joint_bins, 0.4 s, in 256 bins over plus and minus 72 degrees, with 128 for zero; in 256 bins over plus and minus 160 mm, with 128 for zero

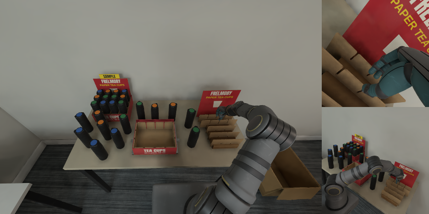R joints 46 50 21 81 16 21 -52, 572 -240 878, 0 0 -100, 100 1 0, 21, tips 13 22 105, 18 56 106, 3 56 105. Torso joints 567. Base. Camera 21 156 1541, 70 -1 -71, -2 -100 0

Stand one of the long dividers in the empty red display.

128 129 128 128 128 127 127 56 128 129 128 128 128 128 128 128 128 128 128 128 128
